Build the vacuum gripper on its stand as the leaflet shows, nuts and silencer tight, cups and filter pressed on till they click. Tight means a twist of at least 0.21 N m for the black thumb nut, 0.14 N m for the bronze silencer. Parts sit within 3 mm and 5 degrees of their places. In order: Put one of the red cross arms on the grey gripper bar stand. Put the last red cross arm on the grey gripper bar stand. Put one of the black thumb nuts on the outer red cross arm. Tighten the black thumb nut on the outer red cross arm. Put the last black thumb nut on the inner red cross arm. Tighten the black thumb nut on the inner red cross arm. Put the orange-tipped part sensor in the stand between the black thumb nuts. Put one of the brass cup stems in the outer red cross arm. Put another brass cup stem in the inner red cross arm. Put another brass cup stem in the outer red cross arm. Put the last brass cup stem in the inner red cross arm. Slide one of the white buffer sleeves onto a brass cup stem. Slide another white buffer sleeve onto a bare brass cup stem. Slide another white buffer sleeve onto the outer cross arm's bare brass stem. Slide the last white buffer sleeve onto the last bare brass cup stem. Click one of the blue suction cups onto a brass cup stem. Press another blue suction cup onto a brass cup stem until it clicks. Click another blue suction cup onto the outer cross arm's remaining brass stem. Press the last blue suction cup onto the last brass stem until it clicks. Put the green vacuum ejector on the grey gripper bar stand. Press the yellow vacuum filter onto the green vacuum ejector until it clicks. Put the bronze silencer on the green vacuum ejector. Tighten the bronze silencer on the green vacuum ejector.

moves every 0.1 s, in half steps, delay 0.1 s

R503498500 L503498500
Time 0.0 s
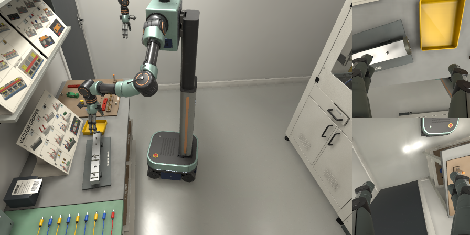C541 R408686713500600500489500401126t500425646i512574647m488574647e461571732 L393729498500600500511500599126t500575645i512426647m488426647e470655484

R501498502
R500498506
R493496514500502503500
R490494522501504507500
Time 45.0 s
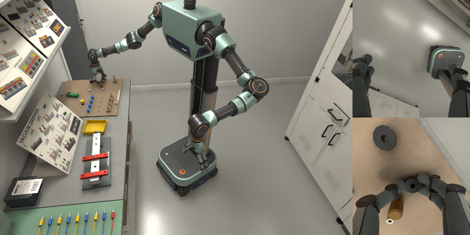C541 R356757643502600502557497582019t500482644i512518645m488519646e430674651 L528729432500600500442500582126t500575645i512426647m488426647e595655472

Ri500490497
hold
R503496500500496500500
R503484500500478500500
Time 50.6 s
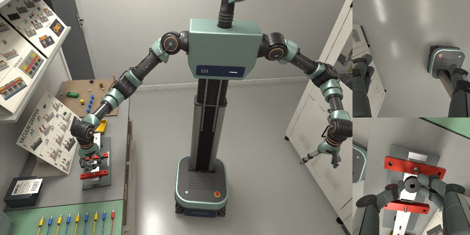C541 R405735423497600499412497453019t500482645i512517646m488519646e441670496 L678729428500600500400500507126t500575645i512426647m488426647e690655505

R500506482
R499500496
R500498503498500501500
hold
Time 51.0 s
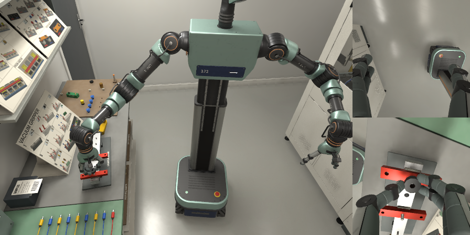C541 R405736421497600498412496453019t500482645i512517646m488519646e443671493 L678729428500600500400500507126t500575645i512426647m488426647e690655505

hold
R500498503
R501498502500500503500
R503500503501500504500
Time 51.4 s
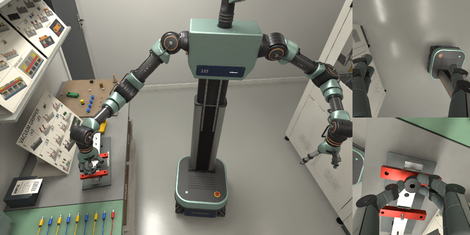C541 R405736421496600498412495453019t500482645i512517646m488519646e443671493 L678729428500600500400500507126t500575645i512426647m488426647e690655505

R501502504
R500502503
R498504501
R500504500
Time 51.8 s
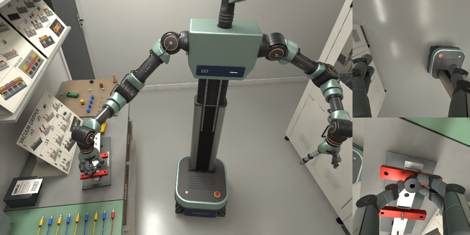C541 R405737421495600499412495453019t500482645i512517646m488519646e444671493 L678729428500600500400500507126t500575645i512426647m488426647e690655505

R500504503
R500506503
R501508504
R501506502
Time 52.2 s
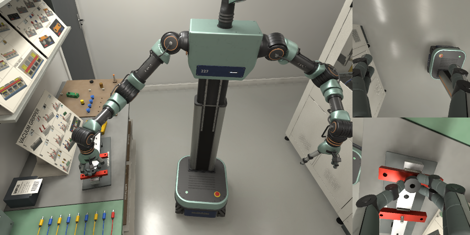C541 R405738421495600499412495453019t500482645i512517646m488519646e444672493 L678729428500600500400500507126t500575645i512426647m488426647e690655505

hold
hold
R500500503500546500500t500513495i500491497m500487495
R500500500500590500500t500511496i500493498m500488496
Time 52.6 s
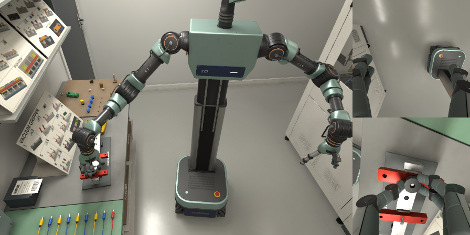C541 R405739421495600500403495474019t500482645i512517646m488519646e445672492 L678729428500600500400500507126t500575645i512426647m488426647e690655505

R499498498501608502500t500509497i500494498m500490496
R497498500500610500500t500510497m500489496
R497500500498612501500
R497500500498610501500
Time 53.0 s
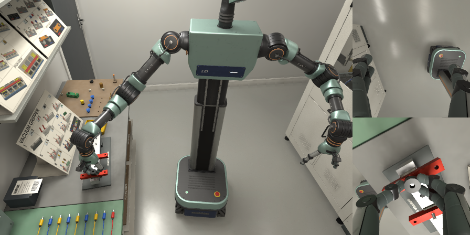C541 R405739420496600504415495553020t500481645i512517646m488519646e446671488 L678729428500600500400500507126t500575645i512426647m488426647e690655505

R496498501500612500500
R496500501500608500500
R496500501501610502500
R495498504501610502500
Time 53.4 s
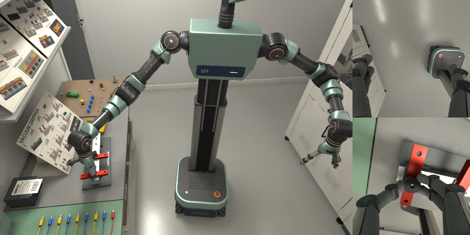C541 R405739420500600505469495595020t500481645i512517646m488519646e446669484 L678729428500600500400500507126t500575645i512426647m488426647e690655505

R495500504500612500500
R495500504498610501500
R494498505500612503500
R495498507500610500500
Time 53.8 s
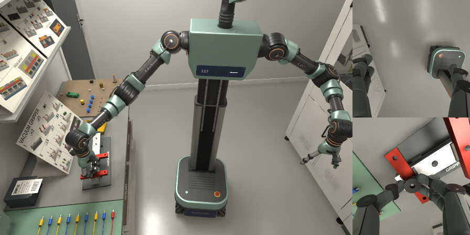C541 R404739420503600504548495587020t500481645i512517646m488519646e445668484 L678729428500600500400500507126t500575645i512426647m488426647e690655505

R495500507500610500500
R497500508500610500500
R498498507500612500500
R498500507500612500500
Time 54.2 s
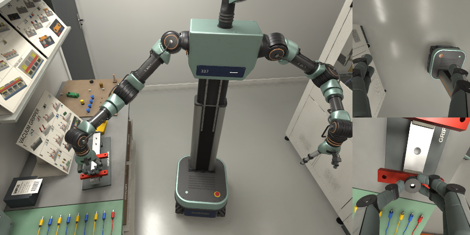C541 R404739421505600499599495515020t500482645i512518646m488520646e444668488 L678729428500600500400500507126t500575645i512426647m488426647e690655505

R499500508500610500500
R501498507500612500500
R501500507500610500500
R501500507500610500500
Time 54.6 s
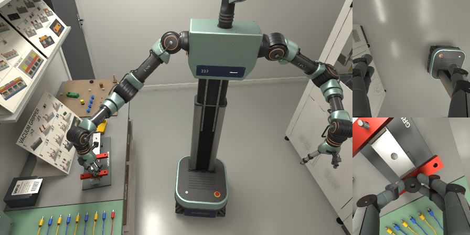C541 R404739421502600496578495438020t500482645i512518646m488520646e443670492 L678729428500600500400500507126t500575645i512426647m488426647e690655505

R502498506500610500500
R502500506500610500500t500508497
R503500503500610500500
R503498503500602500500t500506498i500495499m500492498
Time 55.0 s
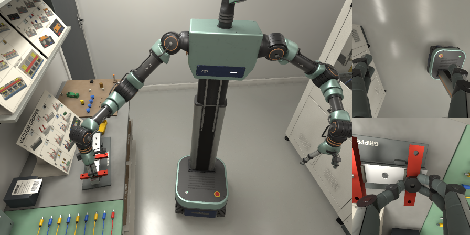C541 R405739421499600495509495400020t500482645i512518646m488520646e443671494 L678729428500600500400500507126t500575645i512426647m488426647e690655505

R501498504500566500500t500502499i500498499m500497499
R501496504t500499500i500501500m500501500
Rt500498500i500502500m500502500
Rt500497500i500503500m500503500
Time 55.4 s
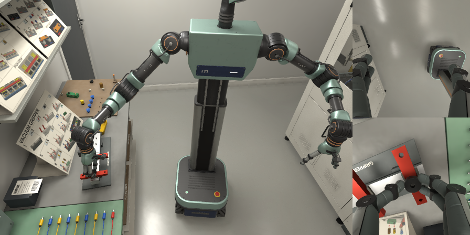C541 R405739422498600496489495401024t500480645i512520646m488522646e443671495 L678729428500600500400500507126t500575645i512426647m488426647e690655505

Rt500496500i500504500m500504500
R500498503t500494500i500505500m500505500
Ri500505500m500503500
R500498500499484498500i500503500m500501500
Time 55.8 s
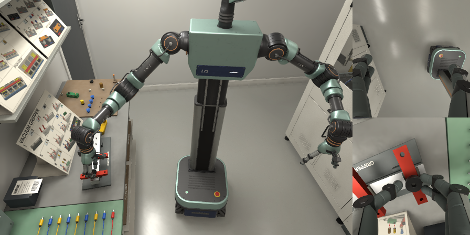C541 R405739422498600496490495401033t500475645i512525646m488527647e443671495 L678729428500600500400500507126t500575645i512426647m488426647e690655505

R498498501499444498500t500498500
R496498501500408500500
R496498501500394500500
R497498500500394500500
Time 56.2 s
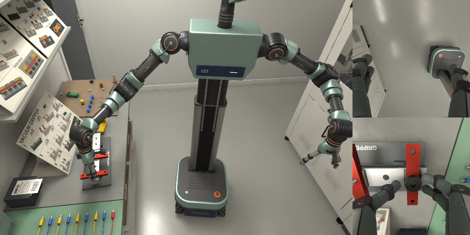C541 R404739422501600495545495411036t500473645i512526646m488527647e442670493 L678729428500600500400500507126t500575645i512426647m488426647e690655505

R499498498500392500500
R500498500500392500500
R500498500500392500500
R500498500500390500500
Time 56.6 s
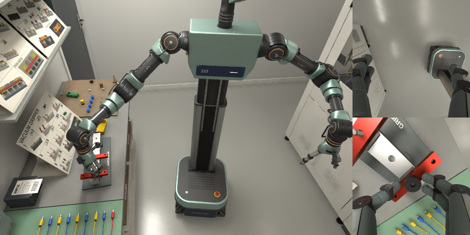C541 R404739421504600498598495480036t500473645i512526646m488526647e443669490 L678729428500600500400500507126t500575645i512426647m488426647e690655505

R500498500500388500500
R500498500500388500500
R502496499500388500500
R502498499500388500500
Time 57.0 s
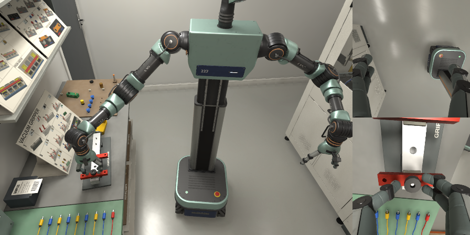C541 R404739420505600502581495559036t500473645i512526646m488526647e444668486 L678729428500600500400500507126t500575645i512426647m488426647e690655505

R503498500500386500500
R501498502500386500500
R501496502500380500500
R503498503500382500500
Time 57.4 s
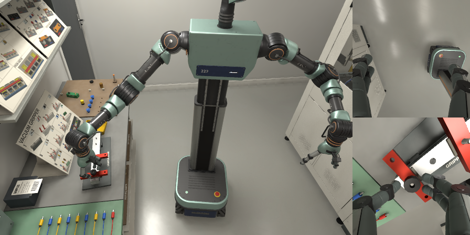C541 R404739420501600505509495599036t500473645i512526646m488526647e445668484 L678729428500600500400500507126t500575645i512426647m488426647e690655505

R503498503500384500500
R504498502500382500500
R503498503500382500500
R503498503500380500500
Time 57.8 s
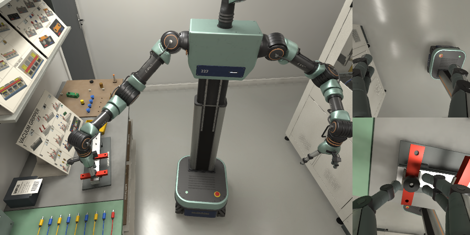C541 R405739420497600505437494578036t500473645i512526646m488526647e446670486 L678729428500600500400500507126t500575645i512426647m488426647e690655505

R501498504502382499500
R501498504502382499500
R501498504499380498500
R500498506499382498500
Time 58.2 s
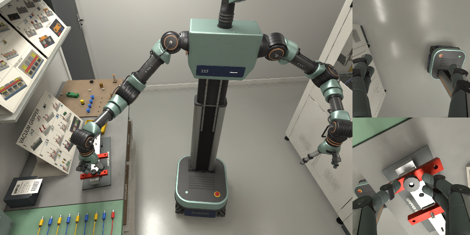C541 R405739421495600502400495502036t500473645i512526646m488526647e445671490 L678729428500600500400500507126t500575645i512426647m488426647e690655505

R498498507500382500500t500504500i500496500m500495500
R498498504500384500500
R500498503500404500500i500496500m500495500
R500498503500448500500t500504500i500496500m500495500
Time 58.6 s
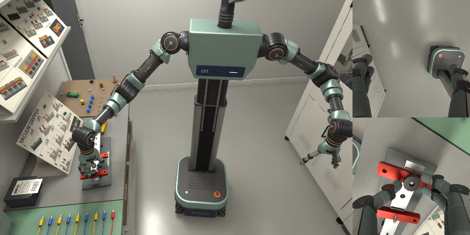C541 R405739421495600497434494425028t500477645i512522646m488522646e444672494 L678729428500600500400500507126t500575645i512426647m488426647e690655505

R500498503500508500500t500504500i500496500m500495500
R501498502500568500500i500496500
R502498499500604500500t500499500i500501500m500499500
R502498499500618500500t500504499i500498499m500497499
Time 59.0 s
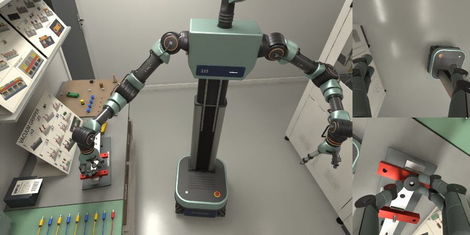C541 R405739421494600499409495458023t500479645i512520646m488519647e444672492 L678729428500600500400500507126t500575645i512426647m488426647e690655505

R500498500500618500500t500508497i500495498m500494498
R500498500500618500500t500511496i500492497m500492497
R499498498498620501500i500493498
R497498500498620501500t500511496i500492498m500492497
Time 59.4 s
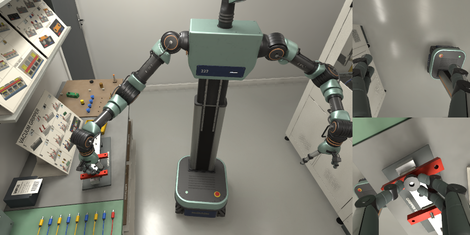C541 R405739421496600504410495543021t500480645i512519645m488517646e446671488 L678729428500600500400500507126t500575645i512426647m488426647e690655505

R497498500498618501500
R496498498500620500500m500493498
R494498500500618500500i500493498
R496498501500618500500
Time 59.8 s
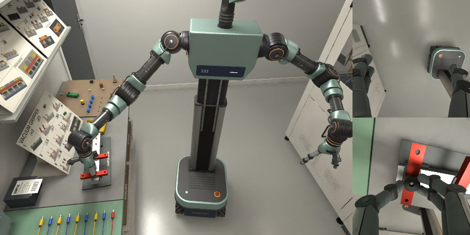C541 R405739420500600506475495597020t500480645i512519646m488517646e446669484 L678729428500600500400500507126t500575645i512426647m488426647e690655505

R494498502498618501500
R494498502500618503500
R494498505501618502500
R494498505500616500500
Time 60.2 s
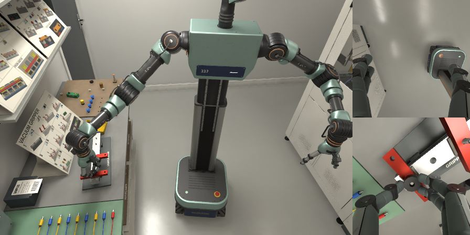C541 R405739420504600504557495582020t500480645i512519646m488517646e445668484 L678729428500600500400500507126t500575645i512426647m488426647e690655505

R495498507498616501500
R495498507498614501500
R497498508500612500500
R498498507500612500500
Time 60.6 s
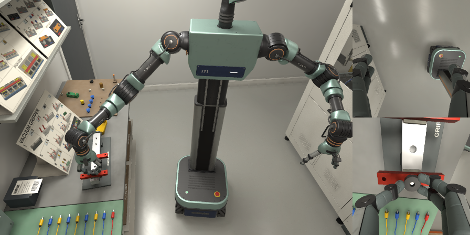C541 R404739420505600499599495512020t500480645i512519646m488517646e444668488 L678729428500600500400500507126t500575645i512426647m488426647e690655505

R498498507500614500500
R499498508500610500500
R501498507500608500500
R501498507500608500500
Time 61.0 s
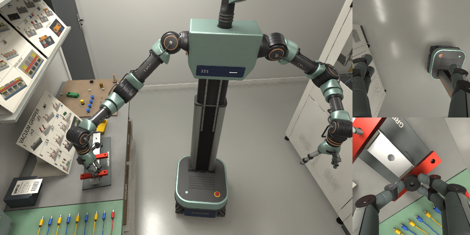C541 R404739421503600496577495436020t500481644i512519646m488517646e443670492 L678729428500600500400500507126t500575645i512426647m488426647e690655505

R502498506500608500500
R502498506500610500500
R504498505500608500500
R503496503500584500500t500505499i500496499m500496499
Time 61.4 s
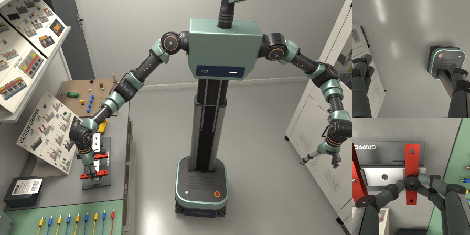C541 R404739421499600495507495400020t500481644i512519646m488517646e442671494 L678729428500600500400500507126t500575645i512426647m488426647e690655505

R503496503500540500500t500499500i500499500m500499500
Rt500498500i500501500m500502500
R500496503t500497500i500503500m500503500
R500496503500500500500t500497500i500504500m500504500
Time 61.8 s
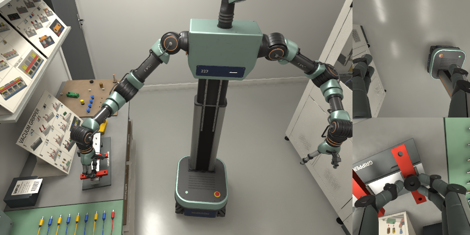C541 R405739421498600495489495401025t500478645i512521646m488520647e443671494 L678729428500600500400500507126t500575645i512426647m488426647e690655505

Rt500496500i500505500m500506500
hold
Rt500497500m500504500
R501498502500472500500
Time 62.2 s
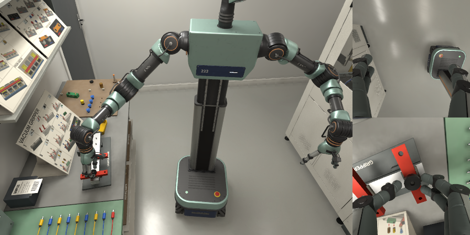C541 R405738421498600495491495401034t500474645i512525646m488525647e442671494 L678729428500600500400500507126t500575645i512426647m488426647e690655505

R500498503500426500500
R497498503500398500500
R498498501500392500500
R500498500500390500500
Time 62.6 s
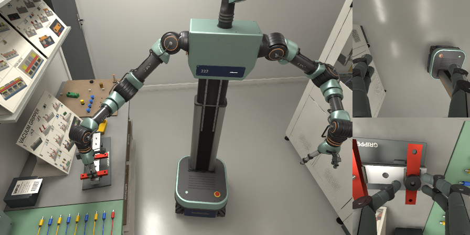C541 R404738421501600495559495420035t500473645i512526646m488526647e442670493 L678729428500600500400500507126t500575645i512426647m488426647e690655505

R499498498500390500500
R497500500500392500500
R500498500500390500500
R501498502500386500500
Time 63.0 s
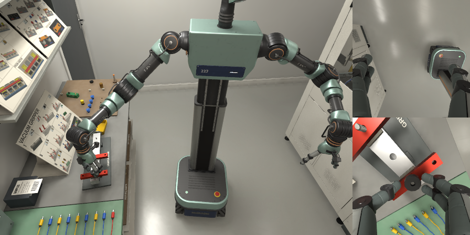C541 R404739421505600498599495488035t500473645i512526646m488526647e443669490 L678729428500600500400500507126t500575645i512426647m488426647e690655505

R500498500500388500500
R500498500500388500500
R502498499500388500500
R503498500500386500500
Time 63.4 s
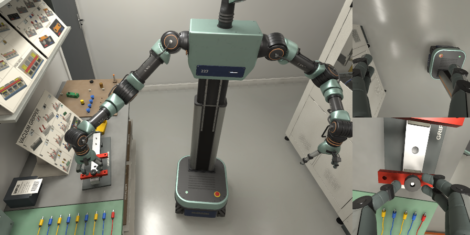C541 R404739421505600502583495556035t500473645i512526646m488526647e444668486 L678729428500600500400500507126t500575645i512426647m488426647e690655505

R503498500500384500500
R501498502500384500500
R501498502500382500500
R504498502500384500500
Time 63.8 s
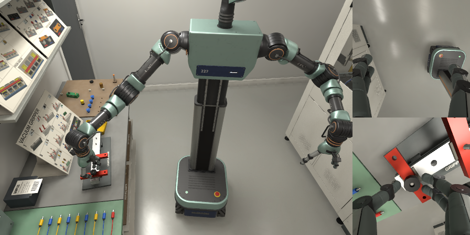C541 R405739420501600505500495600035t500473645i512526646m488526647e445668484 L678729428500600500400500507126t500575645i512426647m488426647e690655505

R503498503500382500500
R503498503500382500500
R503500503500382500500
R503498503500382500500
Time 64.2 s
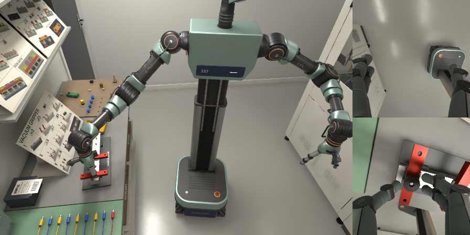C541 R405739420497600505430494572035t500473645i512526646m488526647e446670486 L678729428500600500400500507126t500575645i512426647m488426647e690655505

R501498504500384500500
R501498504499382498500
R500498506500384497500
R500498506500382500500t500501500i500498500m500497500
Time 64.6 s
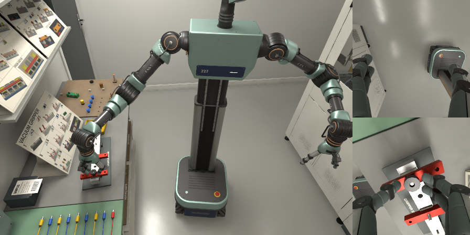C541 R405739421495600501400495494035t500473645i512526646m488526647e445671490 L678729428500600500400500507126t500575645i512426647m488426647e690655505

R500500506500382500500t500504500i500495500m500495500
R500498506500384500500m500495500
R500498503500418500500t500504500i500495500m500495500
R500498503500470500500t500504500i500495500m500495500
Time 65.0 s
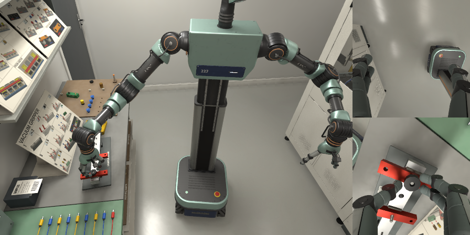C541 R405739421495600497433494426027t500477645i512521646m488521647e444672494 L678729428500600500400500507126t500575645i512426647m488426647e690655505

R501498502500534500500t500504501
R500498500500586500500t500504501i500501500
R500500500500612500500t500501499i500498499m500498499
R502498499500618500500t500506497i500496498m500495498
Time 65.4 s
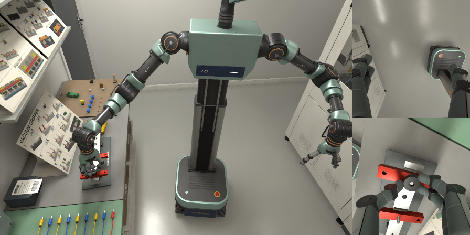C541 R405739421494600500406495467023t500479646i512520647m488519647e444672492 L678729428500600500400500507126t500575645i512426647m488426647e690655505

R502500499500616500500t500510495i500492497m500492497
R500498497498618501500t500511496i500492498m500491497
R499498498498618501500i500492498m500490497
R497498500498620501500
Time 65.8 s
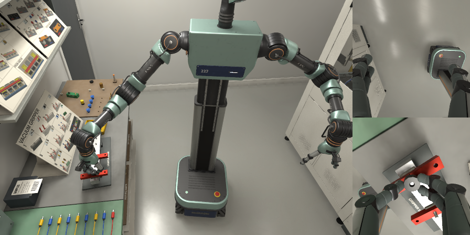C541 R405739421496600504414495550021t500480645i512518646m488518646e446671488 L678729428500600500400500507126t500575645i512426647m488426647e690655505

R497498500500620500500
R497498500500618500500m500491497
R497498500500620500500
R496498501498620501500
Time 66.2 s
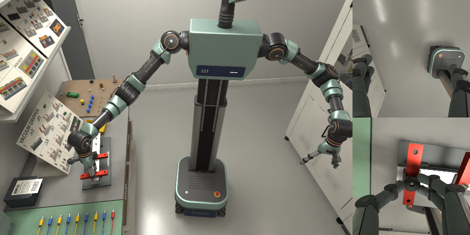C541 R405739420501600505494495600021t500480645i512518646m488518646e446669484 L678729428500600500400500507126t500575645i512426647m488426647e690655505

R497498503498620501500
R497498503500620500500
R495498504500616500500
R497498505500616500500i500494498m500492497
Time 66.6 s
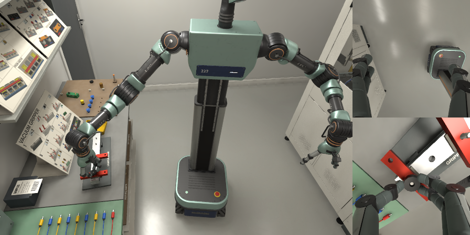C541 R405739420505600502572495570021t500480645i512518646m488518646e445668485 L678729428500600500400500507126t500575645i512426647m488426647e690655505

R497498505501614502500i500493498m500491497
R497498505500614500500
R500498506500614500500
R500498506500614500500
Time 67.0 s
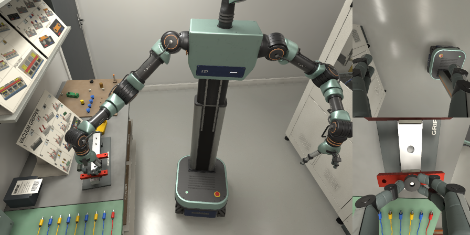C541 R404739421505600499600495504021t500480645i512518646m488518646e443669488 L678729428500600500400500507126t500575645i512426647m488426647e690655505

R500498506500612500500
R501498507500610500500
R502498506500610500500
R501498504500608500500
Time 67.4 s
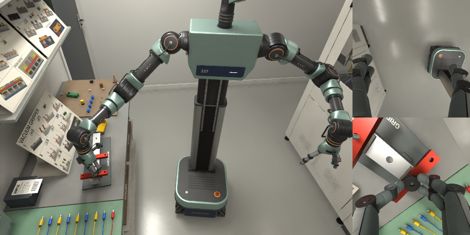C541 R404739421502600495564495423021t500480645i512518646m488518646e442670492 L678729428500600500400500507126t500575645i512426647m488426647e690655505

R501498504500610500500
R504498505500608500500
R503498503500604500500t500506498i500496499m500494498
R503496503500568500500t500502499i500498499m500498499
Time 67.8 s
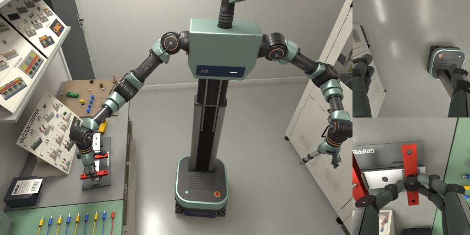C541 R405739421499600495501495400021t500480645i512518646m488518646e443671494 L678729428500600500400500507126t500575645i512426647m488426647e690655505

R503496503500528500500t500499500i500501500m500501500
Rt500498500i500502500m500502500
R500496503t500497500i500503500m500503500
Rt500496500i500504500m500504500
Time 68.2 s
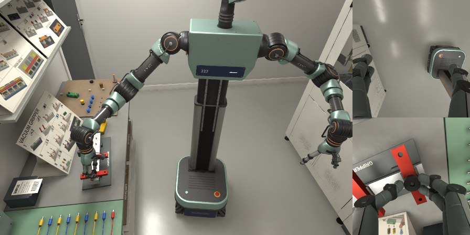C541 R405739421498600495489495401026t500477645i512521646m488521647e443671494 L678729428500600500400500507126t500575645i512426647m488426647e690655505

Rt500496500i500506500m500505500
hold
R501498502500492500500t500498501i500503500
R501498502500456500500
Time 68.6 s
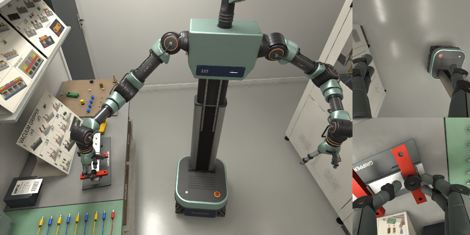C541 R405739421498600495495495400035t500474645i512526646m488526647e443671494 L678729428500600500400500507126t500575645i512426647m488426647e690655505

R498498501500416500500
R497498503500398500500t500499500
R498498501500392500500
R497498500500390500500
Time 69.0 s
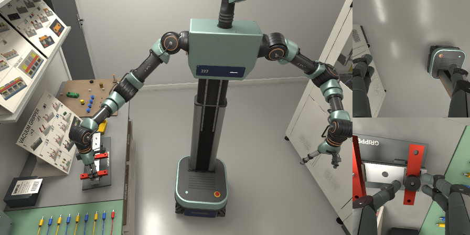C541 R404739421502600496565495424036t500473646i512526646m488526647e442670493 L678729428500600500400500507126t500575645i512426647m488426647e690655505

R499500498500394500500
R500498500500394500500
R501498502500394500500
R500498500500392500500
